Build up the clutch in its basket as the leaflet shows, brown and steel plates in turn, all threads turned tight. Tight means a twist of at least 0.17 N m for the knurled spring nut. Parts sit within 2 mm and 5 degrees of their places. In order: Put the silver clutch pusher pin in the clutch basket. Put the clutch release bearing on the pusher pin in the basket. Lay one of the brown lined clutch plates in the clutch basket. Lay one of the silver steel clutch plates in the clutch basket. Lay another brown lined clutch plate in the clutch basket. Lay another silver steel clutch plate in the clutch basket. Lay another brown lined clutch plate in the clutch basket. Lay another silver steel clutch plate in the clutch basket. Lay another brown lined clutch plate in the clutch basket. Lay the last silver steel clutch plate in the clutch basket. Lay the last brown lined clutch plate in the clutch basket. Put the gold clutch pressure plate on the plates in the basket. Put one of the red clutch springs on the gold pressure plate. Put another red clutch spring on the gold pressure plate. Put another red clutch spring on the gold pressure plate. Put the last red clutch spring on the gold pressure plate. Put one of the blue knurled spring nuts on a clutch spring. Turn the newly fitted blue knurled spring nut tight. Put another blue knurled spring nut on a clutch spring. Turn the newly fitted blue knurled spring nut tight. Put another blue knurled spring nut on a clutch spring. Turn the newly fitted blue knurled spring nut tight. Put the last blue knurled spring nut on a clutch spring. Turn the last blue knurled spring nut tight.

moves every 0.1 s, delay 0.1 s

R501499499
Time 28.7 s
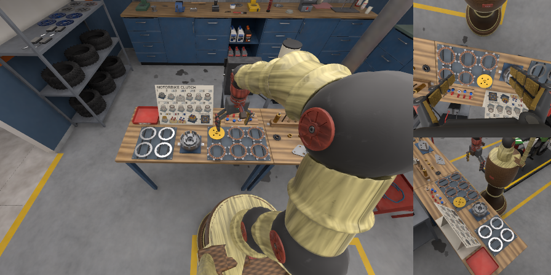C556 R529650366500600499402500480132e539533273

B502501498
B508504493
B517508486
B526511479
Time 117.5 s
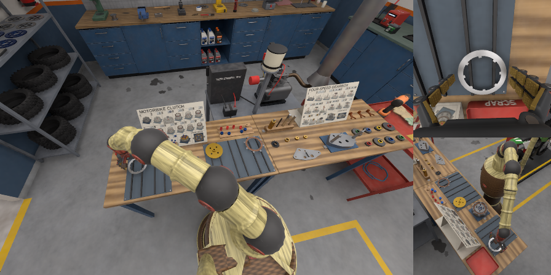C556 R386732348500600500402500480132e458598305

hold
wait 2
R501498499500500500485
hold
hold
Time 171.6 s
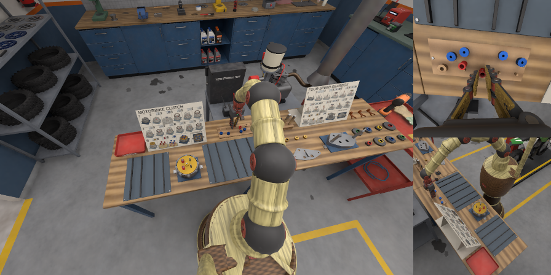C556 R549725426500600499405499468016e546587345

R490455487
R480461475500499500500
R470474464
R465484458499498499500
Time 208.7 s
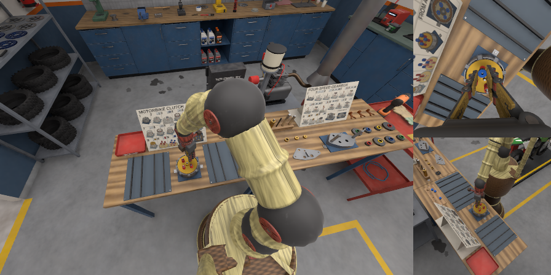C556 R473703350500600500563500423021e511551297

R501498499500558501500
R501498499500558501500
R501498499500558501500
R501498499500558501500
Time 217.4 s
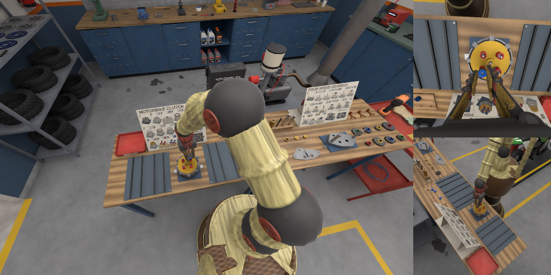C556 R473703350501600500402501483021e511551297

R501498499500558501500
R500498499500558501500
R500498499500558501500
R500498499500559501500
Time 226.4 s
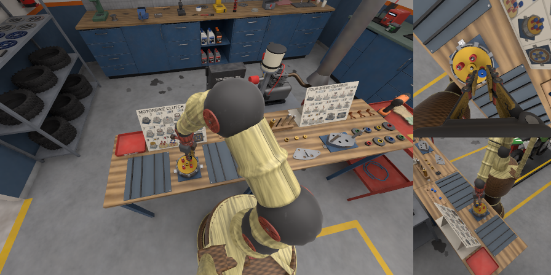C556 R473703350500600500543500590021e511551297

R501498499500524500500
hold
hold
R501498499500500500510
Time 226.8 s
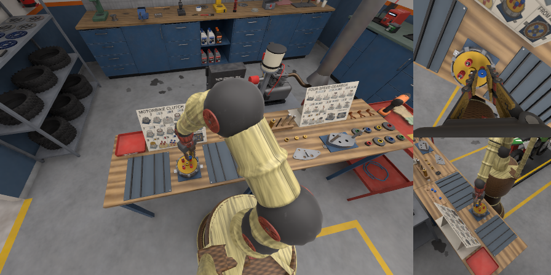C556 R473703350500600500569500572021e511551297

R501498499500500500506
hold
hold
R501499499500496500500
R501499499500478500500
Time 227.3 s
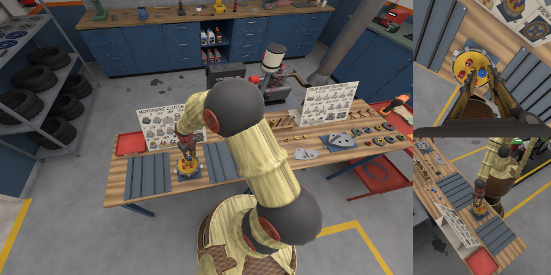C556 R473703350500600500569500572027e511551297

R501498499501458500500
R502498499501447500500
R502498499500445500500
R502499499500445500500
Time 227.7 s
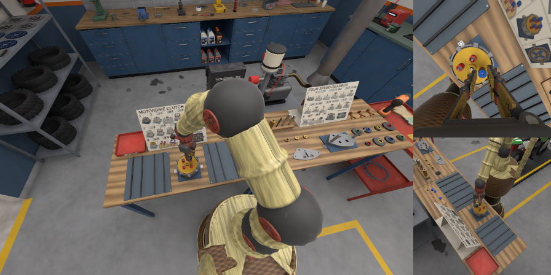C556 R473703350500600500527500596027e511551297

R501499500500445500500
R501498499500445500500
R501498499500445500500
R502498499500446500500
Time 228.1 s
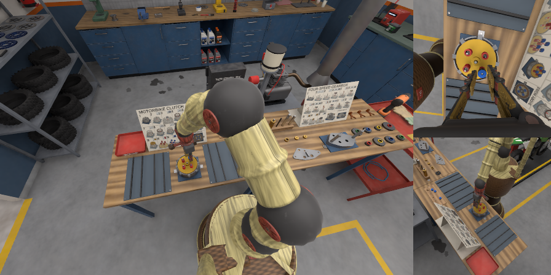C556 R473703350500600500451500587027e511551297

R502499499500446500500
R501498500500445500500
R501498500500445500500
R501498500500445500500
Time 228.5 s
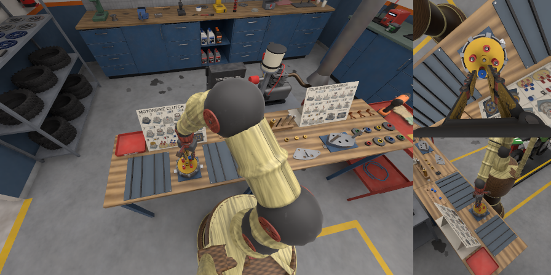C556 R473703350500600500404500527027e511551297

R502499499500445500500
R501498499501445500500
R501498499501445500500
R501498500500445500500
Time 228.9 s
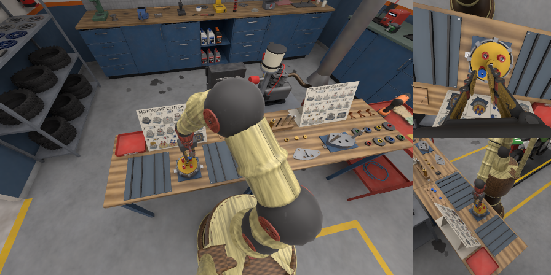C556 R473703350500600500413500451027e511551297

R501499500500445500500
R501499500500445500500
R501498499501445500500
R501498499501445500500
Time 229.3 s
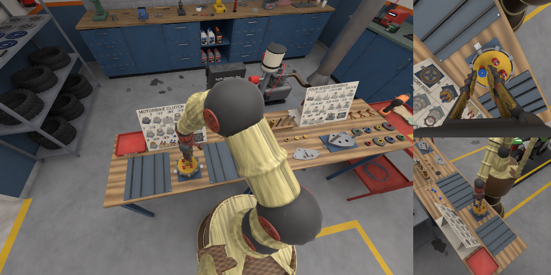C556 R473703350500600499473499404027e511551298

R501498499501445500500
R501498499500445500500
R501498499500445500500
R501499499500446500500
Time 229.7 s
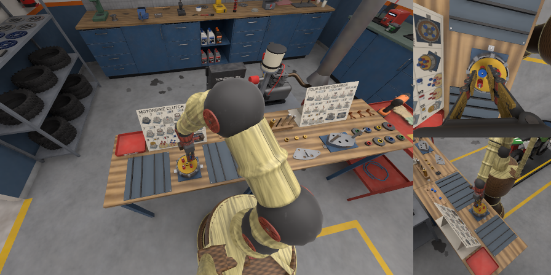C556 R473703350500600500549500413027e511551298

R501499499501446500500
R501498499501445500500
R501498499500448500500
R501498499500467500500
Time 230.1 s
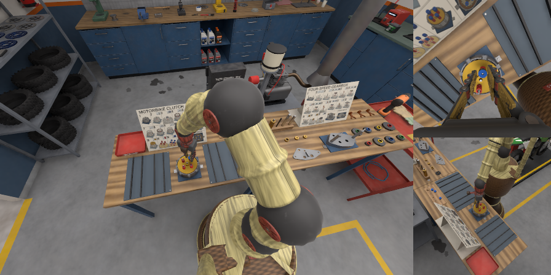C556 R473703350500600500596500473027e511551297

R501498499500487500500
hold
hold
R502499499500501500485
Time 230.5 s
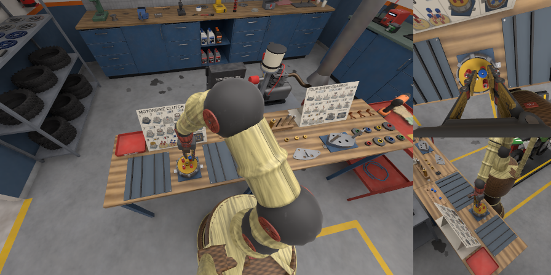C556 R473703350500600500600500503027e511551297

hold
hold
hold
hold
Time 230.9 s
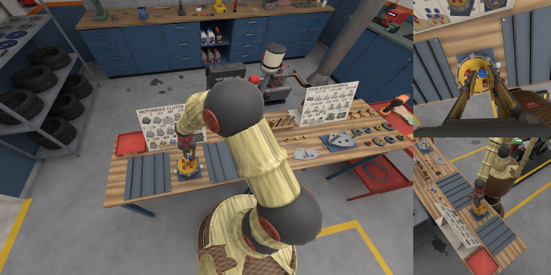C556 R473703350500600500600500502025e511551297

hold
hold
hold
R500498499500503501500
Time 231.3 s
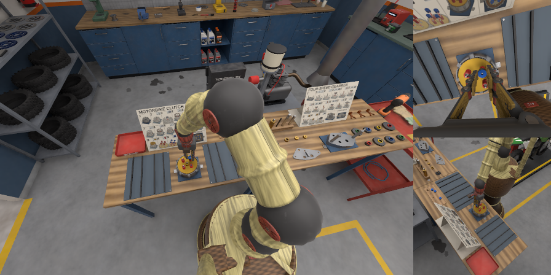C556 R473703350500600500600500502021e511551298

R501498500500521501500
R501498500500541501500
R501498500500553500500
R501498500500555500500
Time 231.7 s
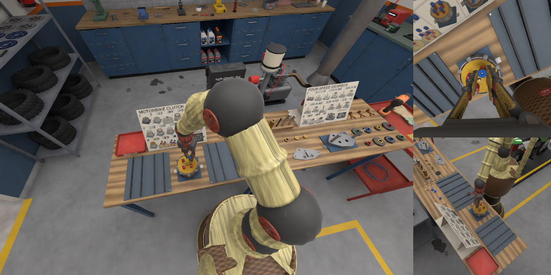C556 R473703350500600499593500464021e511551298

R501498500500555500500
R501498500500555500500
R501498500500555500500
R501498499500554500500
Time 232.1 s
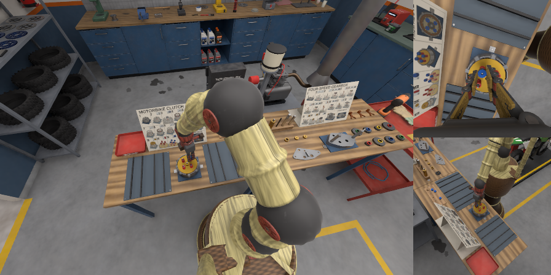C556 R473704350500600500541500409021e511551298

R501498499500555501500
R501498499500555501500
R501498499500555500500
R501498499500555500500
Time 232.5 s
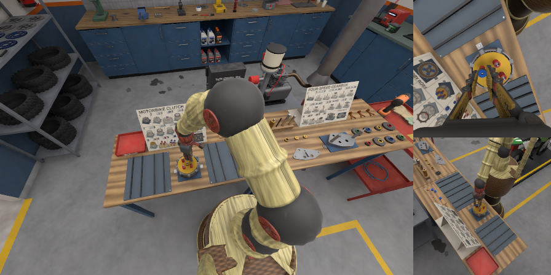C556 R473704350500600500465500406021e511551297

R501498499500555501500
R501498499500555501500
R501498499500556501500
R501498499499556501500
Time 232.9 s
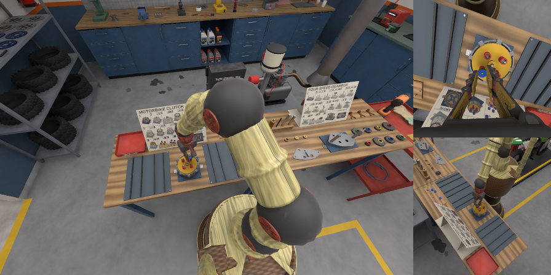C556 R473704350500600500409500458021e511551297

R501498499500555501500
R500498499500555500500
R500498499500556500500
R501498500500556501500
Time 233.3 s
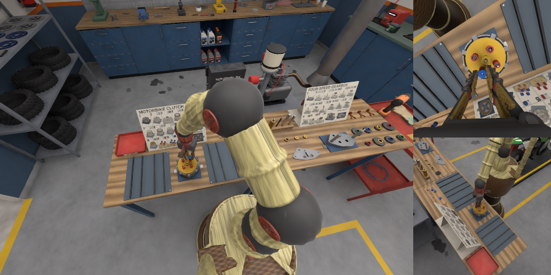C556 R473704350501600500406501534021e511551298

R501498500500556501500
R501498500500556501500
R501498499500556501500
R501498499501555500500
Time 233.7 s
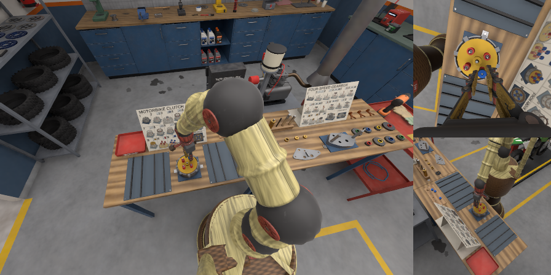C556 R473704350500600499457501590021e511551298

R501498499500556500500
R501498499500556500500
R502498499500557500500
R501498499500552500500
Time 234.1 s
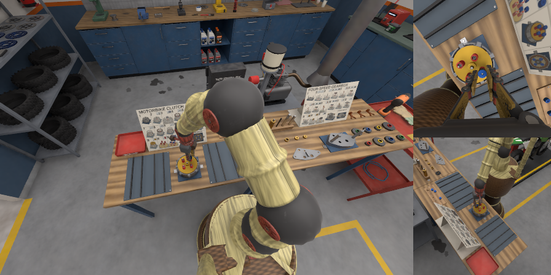C556 R473704350500600499534500594022e511551298

R501498499500534500500
hold
hold
hold
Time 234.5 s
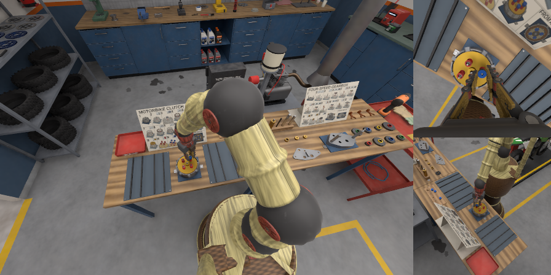C556 R473703350500600500567500574021e511551297

R501498498500501500510
R501498498500501500506
hold
hold
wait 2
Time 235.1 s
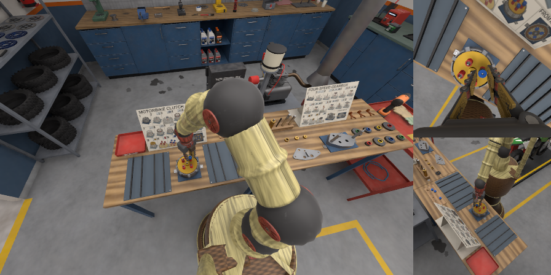C556 R473703350500600500567500574030e511551297

hold
hold
hold
hold
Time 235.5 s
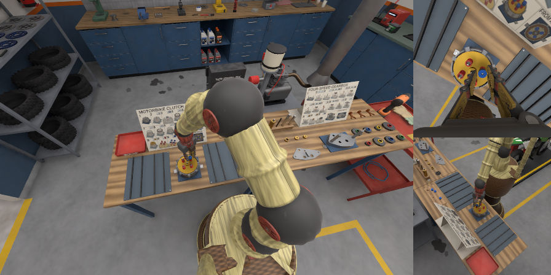C556 R473703350500600500567500574027e511551297

R503489501500500500506
R508479505500498500500
R520477517500489501500
R533484528500477500500
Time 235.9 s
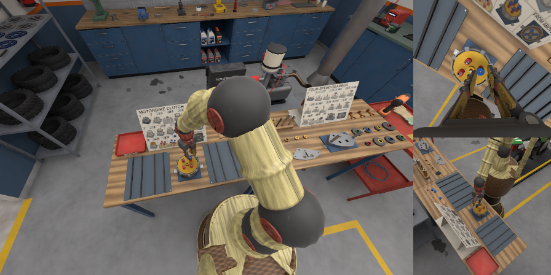C556 R475698352500600500566500576027e513549296

R541492537500467500500
R543499540500461499500
R544506539501456499500
R543509539501452499500
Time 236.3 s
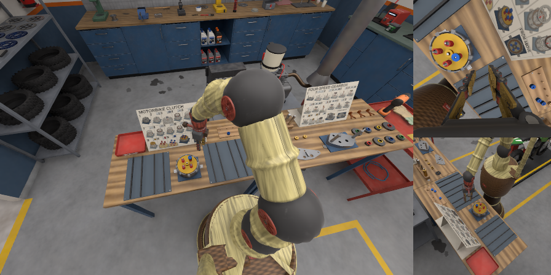C556 R490696367500600499523501597033e519549301

R543511538501449499500
R543513538501448499500
R543516538501448499500
R543517538501447500500
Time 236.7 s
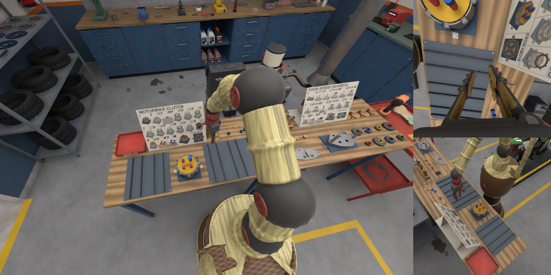C556 R508702382500600499453501588033e525554312

R542517538501448500500
R542516537502450499500
R542516537502452499500
R542517537501456499500
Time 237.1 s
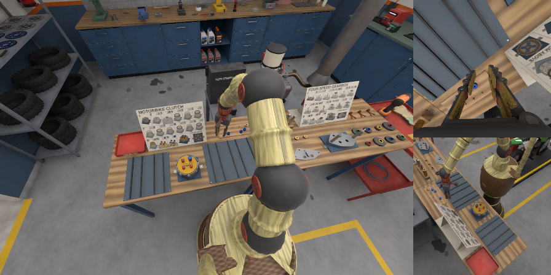C556 R524709398499600499406500535033e532563324

R538516534501463499500
R532515529501470499500
R520515518502479499500
R508514507502487500500
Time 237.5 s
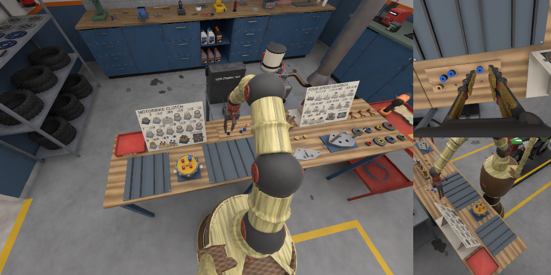C556 R539716411500600499401499486033e539573334

R501509500
hold
R499499499500500499500
hold
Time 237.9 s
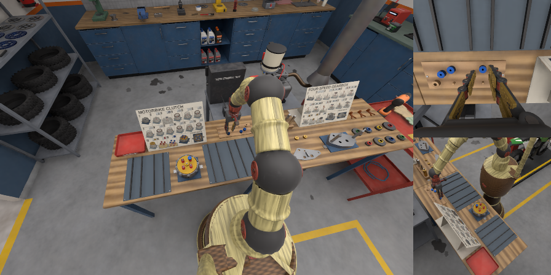C556 R540720412499600500402499478033e541576337

hold
hold
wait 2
R499498498
hold
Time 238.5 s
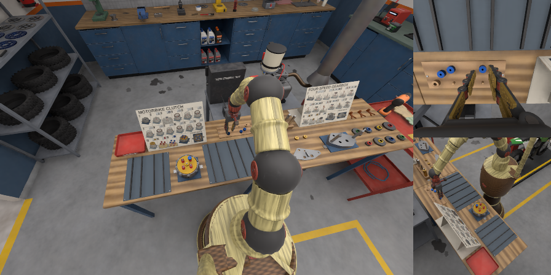C556 R539720412500600500402500478033e541576337

hold
hold
R500504499
R500510499
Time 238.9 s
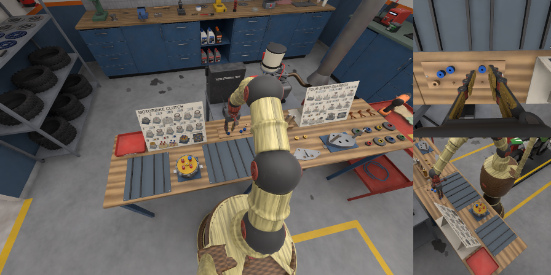C556 R539720412500600500402500478033e540576337

R500515499
R500515500
R500512499
R501508499
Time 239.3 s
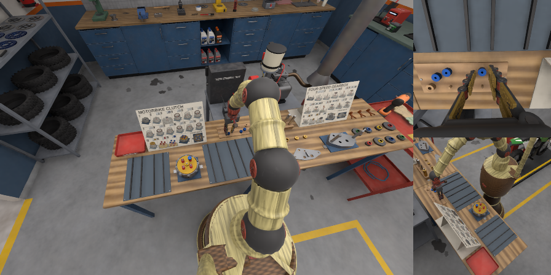C556 R539727412500600499402500478033e540580339

hold
hold
R500498499
hold
R500499499500500500479
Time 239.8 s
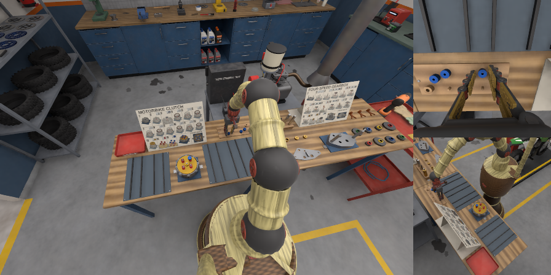C556 R539728412500600500402500478033e540581340

hold
hold
hold
hold
hold
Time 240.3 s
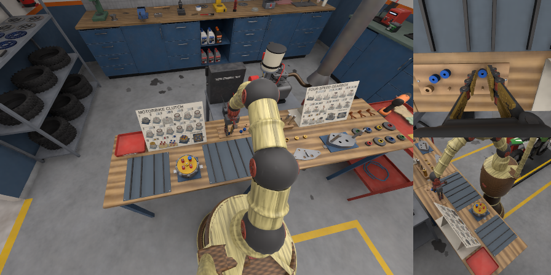C556 R539728412500600499402500478023e540581340

hold
hold
hold
hold
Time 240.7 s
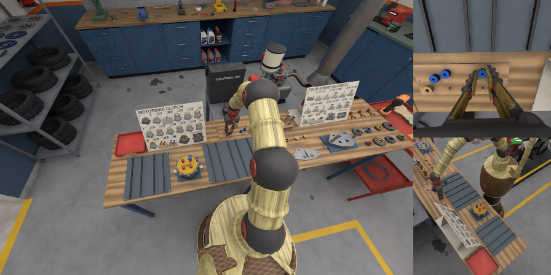C556 R539728412500600499402500478021e540581340

R500497499
R500489499
R499479498501499500500
R494466492501496500500
